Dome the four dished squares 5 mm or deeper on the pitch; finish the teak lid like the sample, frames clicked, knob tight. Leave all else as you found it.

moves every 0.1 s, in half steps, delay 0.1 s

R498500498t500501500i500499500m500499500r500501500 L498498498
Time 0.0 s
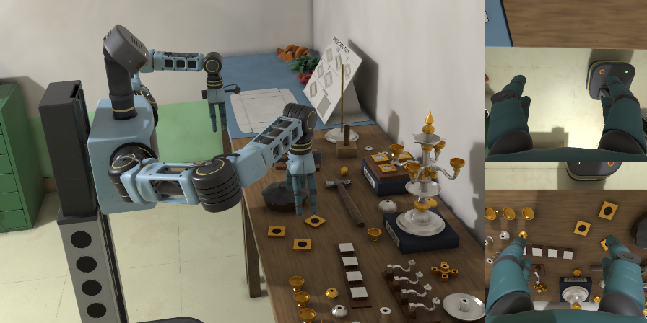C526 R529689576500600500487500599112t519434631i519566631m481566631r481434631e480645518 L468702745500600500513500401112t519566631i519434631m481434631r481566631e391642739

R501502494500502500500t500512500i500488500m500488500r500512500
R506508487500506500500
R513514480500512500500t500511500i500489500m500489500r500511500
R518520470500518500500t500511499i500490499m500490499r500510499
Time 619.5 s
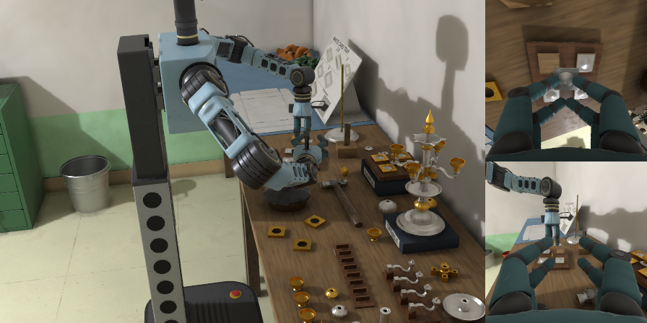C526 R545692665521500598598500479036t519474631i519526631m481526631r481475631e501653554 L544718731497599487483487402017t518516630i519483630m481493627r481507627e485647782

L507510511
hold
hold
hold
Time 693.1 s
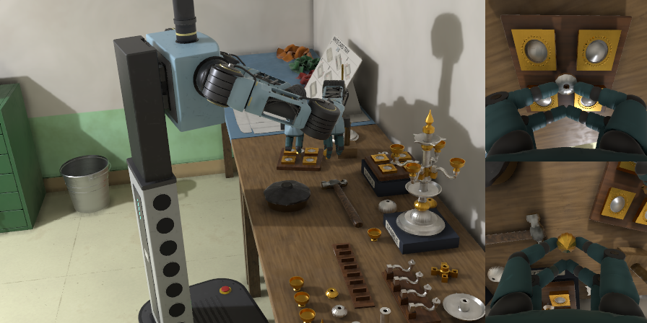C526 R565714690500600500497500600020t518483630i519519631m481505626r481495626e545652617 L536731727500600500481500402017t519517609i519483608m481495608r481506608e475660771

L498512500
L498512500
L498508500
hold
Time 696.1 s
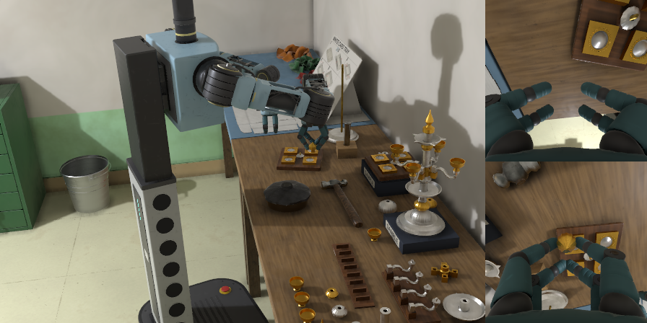C526 R550715710500600499402500519020t518483630i519519631m481505626r481495626e544649634 L515720753501600499498499400034t519525610i519475609m481475610r481525610e449650790

R456500554502386500500
R456502554502384500500 L498498500500500500500
R456508552500386500500
R459510549500392500500
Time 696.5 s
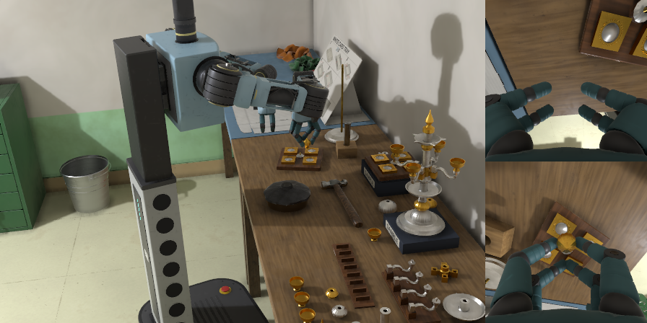C526 R543715720500600500411500454020t518483630i519519631m481505626r481495626e541648644 L513720755500600500499500400034t519525610i519475609m481475610r481525610e447649790

R466510540500412500500t501528487i499456469
R476508529502432500500i499456469
R486504516502460500500i499457469
Ri499457469
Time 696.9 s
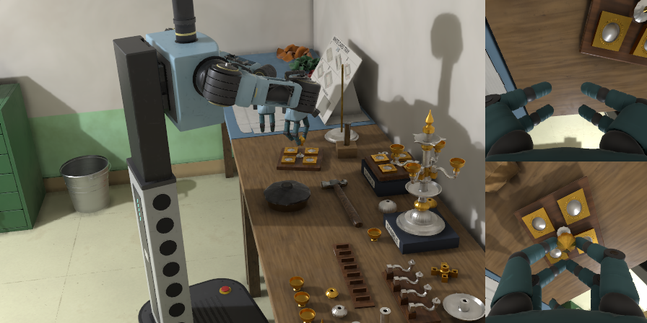C526 R537717727500600499449499414020t519482630i519518631m481505626r481495626e537648652 L513720755500600500499500400034t519525610i519475609m481475610r481525610e447649791

Ri499457469
Ri499457469
R498498498500500498500
hold
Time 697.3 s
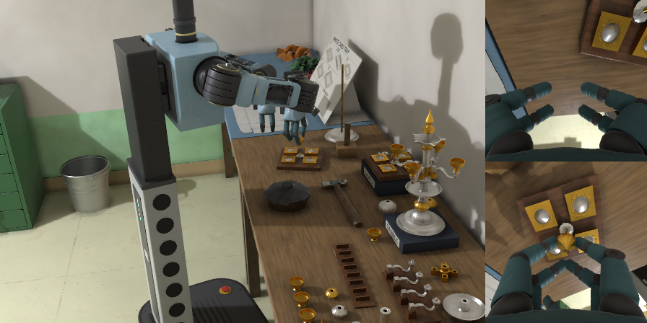C526 R537717728500600500456500410020t519482630i519519631m481505626r481495626e536648653 L513720755500600500499500400034t519525610i519475609m481475610r481525610e447649791

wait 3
R501498496 L501498496
hold
hold
R499498496
